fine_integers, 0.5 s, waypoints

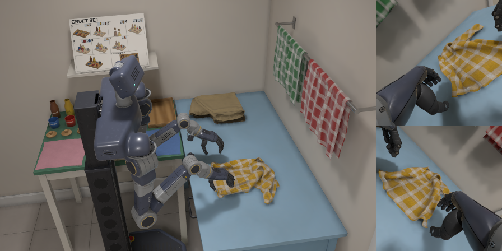R 422 -83 858, 16 4 -99, 96 25 16, 55, tips 15 12 124, 21 82 126, 4 82 125, -13 82 121, -28 84 109. L 432 173 857, 16 -2 -99, -98 14 -16, 55, tips 15 -11 124, 20 -82 126, 4 -82 125, -13 -82 122, -28 -84 110. Base. Camera 152 -1386 2117, 8 82 -57, 99 -13 -4
42175,-8314,85752,18547,24007,1886,5519,1471,1201,12422,2068,8232,12573,395,8209,12538,-1281,8243,12125,-2755,8417,10928,43196,17312,85672,-19814,22919,-1809,5548,1512,-1139,12410,2048,-8200,12567,392,-8173,12515,-1257,-8211,12160,-2782,-8421,10959,0,0,0

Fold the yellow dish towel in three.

44581,-7488,82928,19358,22176,3137,5605,1476,1164,12426,2144,8203,12549,392,8213,12534,-1278,8246,12121,-2765,8392,10898,46460,16976,82938,-19340,22214,-3091,5583,1512,-1147,12412,2051,-8196,12569,402,-8240,12510,-1242,-8140,12143,-2771,-8421,10960,0,0,-1
